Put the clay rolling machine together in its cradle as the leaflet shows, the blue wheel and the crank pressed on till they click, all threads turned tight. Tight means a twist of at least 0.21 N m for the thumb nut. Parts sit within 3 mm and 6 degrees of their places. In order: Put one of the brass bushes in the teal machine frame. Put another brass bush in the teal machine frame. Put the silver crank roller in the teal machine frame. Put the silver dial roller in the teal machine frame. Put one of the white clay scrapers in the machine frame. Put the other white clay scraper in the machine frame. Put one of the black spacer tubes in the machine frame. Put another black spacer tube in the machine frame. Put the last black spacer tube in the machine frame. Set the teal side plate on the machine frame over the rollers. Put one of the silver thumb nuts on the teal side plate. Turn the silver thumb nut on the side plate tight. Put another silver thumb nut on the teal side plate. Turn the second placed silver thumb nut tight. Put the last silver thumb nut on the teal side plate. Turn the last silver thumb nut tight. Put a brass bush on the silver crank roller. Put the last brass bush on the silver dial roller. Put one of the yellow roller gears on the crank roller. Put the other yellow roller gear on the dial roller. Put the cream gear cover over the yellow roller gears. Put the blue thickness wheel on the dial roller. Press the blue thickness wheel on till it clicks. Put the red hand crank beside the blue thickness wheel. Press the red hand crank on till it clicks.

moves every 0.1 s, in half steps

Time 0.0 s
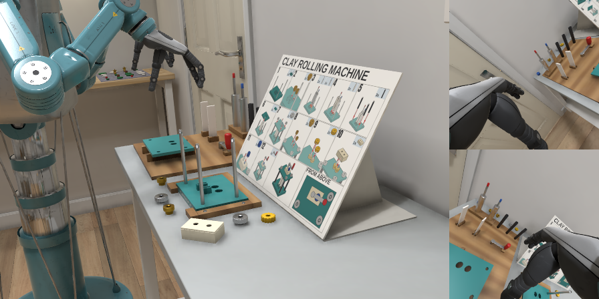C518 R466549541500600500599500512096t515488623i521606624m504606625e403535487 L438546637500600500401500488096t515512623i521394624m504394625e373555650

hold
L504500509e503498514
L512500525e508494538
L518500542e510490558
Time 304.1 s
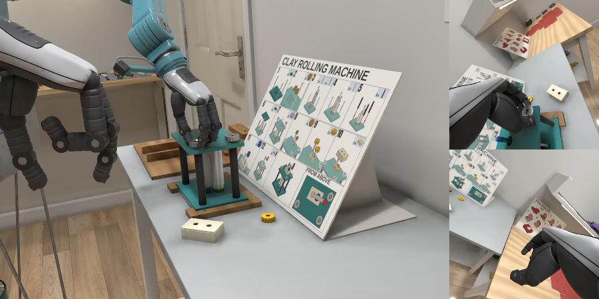C518 R461536347500600500600500506024t515519625i515574625m506543574e375505311 L481564466500600500424500566019t515470624i523436625m506437625e448486548

L501500502501550502500
L501500502500552500500
L501500502500546500500e507476491
L501498502500526500500
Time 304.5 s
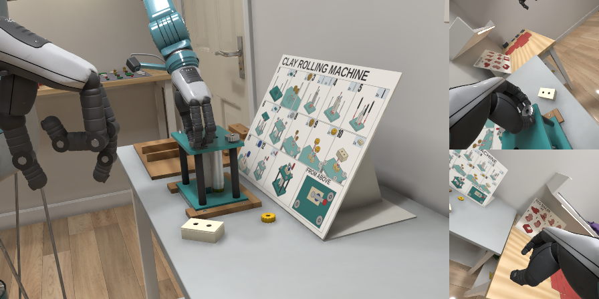C518 R461536347500600500600500506024t515519625i515574625m506543574e375504311 L481564467500600500453500588019t515470624i523436625m506437625e449480547

hold
L500500500
hold
hold
L500496500t501483495i499510497m500508497
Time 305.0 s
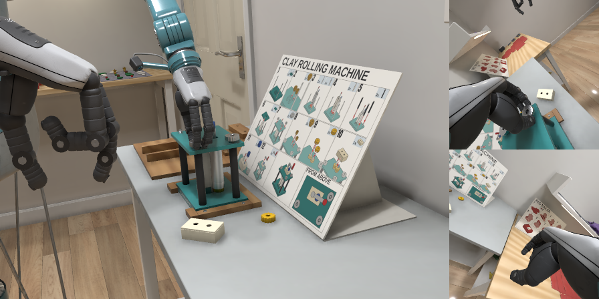C518 R461536347500600500600500506024t515519625i515574625m506543574e375504311 L481564466500600500456500590019t515470624i523436625m506437625e449480547

L500494500500496500500t500496499i500502499m500502499e494512507
L498496501501470502500t500501500i500499500m500499500e482546520
L498498501503442501500t500501500i499498500m500499500
L498498501502424499500t501501500i499498500m500499500
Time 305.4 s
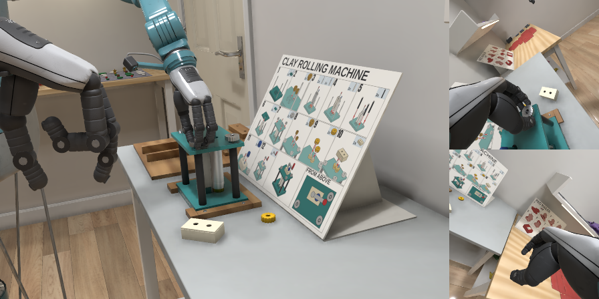C518 R461536347500600500600500506024t515519625i515574625m506543574e375505311 L481564467499600500443499582022t515472624i524434625m506434625e446487550

L500500500499418498500t500502500i500498500m500499500
L500502500499418498500t500505500i500496500m500496500
L500502500499420498500t500505500m500495499
L499502498500444500500m500496500
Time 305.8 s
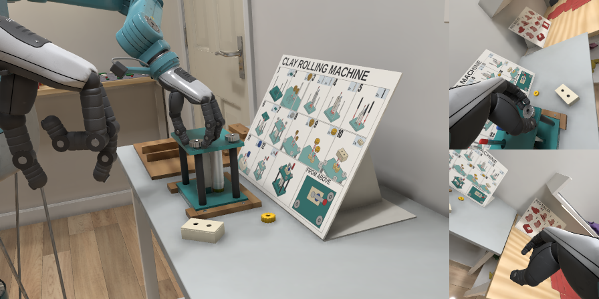C518 R461536347500600500600500506024t515519625i515574625m506543574e375505311 L481563467500600500404500529031t515476624i523430626m506430625e449496545

hold
hold
hold
L500500500500500500500
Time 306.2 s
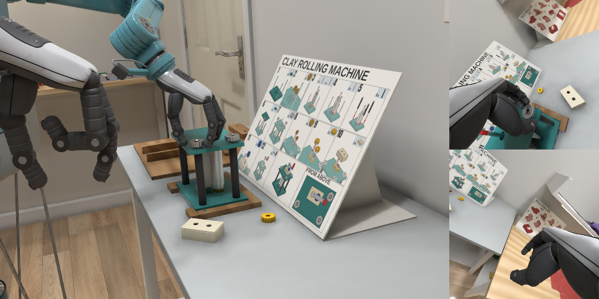C518 R461536347500600500600500506024t515519625i515574625m506543574e375505311 L481564466500600500402500519034t515478624i523429626m506428625e450498543

hold
Lt500496500i500505500m500504500
Lm500505500
Lt500496500i500506500m501505500
Lt500497500i500506500m501505500
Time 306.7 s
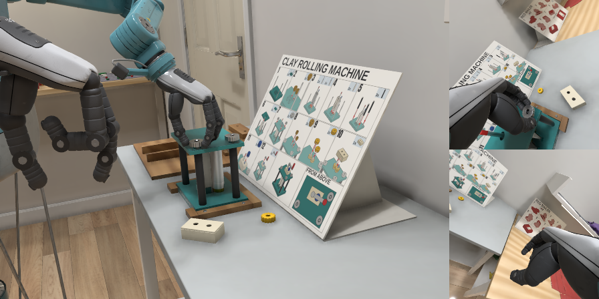C518 R461536347500600500600500506024t515519625i515574625m506543574e375505311 L481564466500600500402500519025t515474624i524434626m506433625e450498543

Lt500497500i500501500m500505500
Lt500501500m500505500
Lt501493498i499506498m500503498
Lt502482495i499512497m499508496
Lt503474491i498515495m499512494
Lt502480494i498512496m499509496
L500500500500506500500t502483495i498511497m500508497
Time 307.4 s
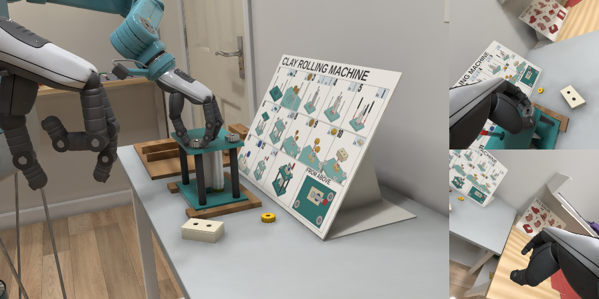C518 R461536347500600500600500506024t515519625i515574625m506543574e375505311 L481564466500600500402500519020t515471624i524436625m506437625e450498543

L500500500500518500500e495486510
L500500500500524500500m500507497
L500500500500516500500
L498500501500514500500
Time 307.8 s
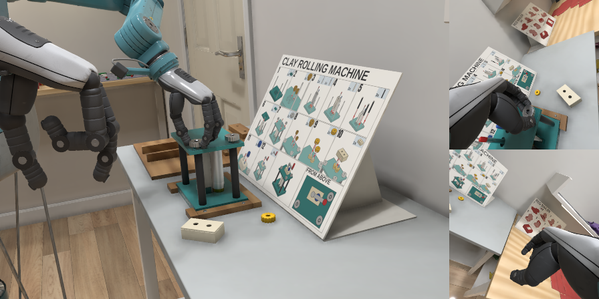C518 R461536347500600500600500506024t515519625i515574625m506543574e375504311 L481564466500600500405500532020t515471624i524436626m506437625e449495545

L498500501500530500500
L500500500500546500500t501481494i499512496m500508497
L500500500500550500500t502479493i498514495m500509496
L498502501500550500500t502477492i498514495m500510496
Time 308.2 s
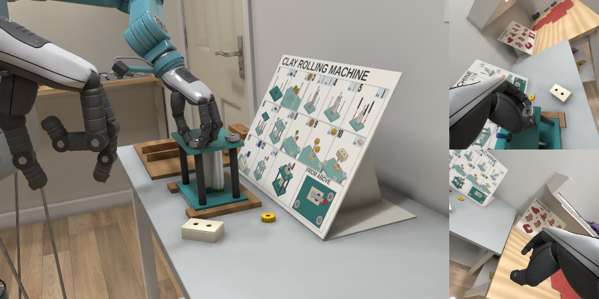C518 R461536347500600500600500506024t515519625i515574625m506543574e375504311 L481564466500600500418500558019t515471624i524436626m506437625e446493549

L498502501500552500500t502476491i497515495m499511495e497472510
L498500501500552500500t502475491
L498500501500550500500
L501500502500552500500
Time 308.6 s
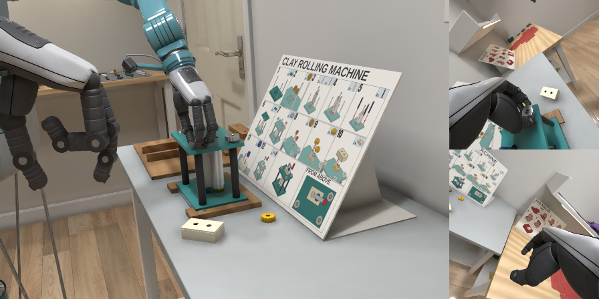C518 R461536347500600500600500506024t515519625i515574625m506543574e375505311 L481564466500600500442500581019t516470624i524436626m505437624e446486550

L501500502501552502500
L501500502500550500500
L501500502502550499500
L501500502502552499500
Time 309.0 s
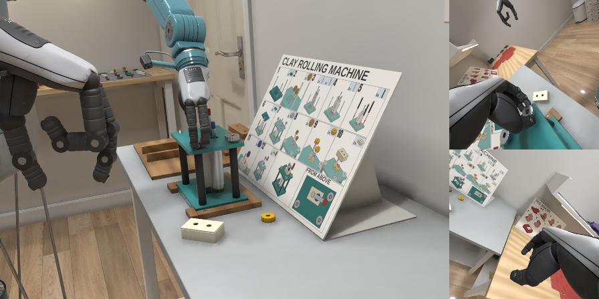C518 R461536347500600500600500506024t515519625i515574625m506543574e375505311 L481564467500600500480500598019t516470624i524436626m505437624e449482547

L501500502500554500500
L501500502500552500500
L500500500500552500500t500476491i498516494
L500500500500552500500e519514471
